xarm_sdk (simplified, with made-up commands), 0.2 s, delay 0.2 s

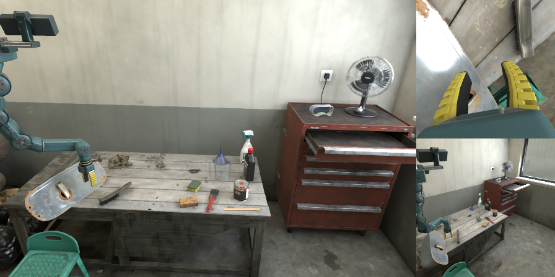R 273 142 116, 0 0 -100, 84 -54 0, 58. Base. Camera 1023 -1237 1059, -2 91 -41, 100 3 1
arm.set_servo_cartesian([272.7, 142.2, 116.2, 179.9, -0.1, 57.4])
arm.set_gripper_position(537)
base.move(0.0, 0.0, 0.0)

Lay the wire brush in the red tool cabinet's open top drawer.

arm.set_servo_cartesian([273.6, 143.1, 116.2, 180.1, -0.1, 57.4])
arm.set_gripper_position(531)
base.move(92.1, -1.9, 0.0)
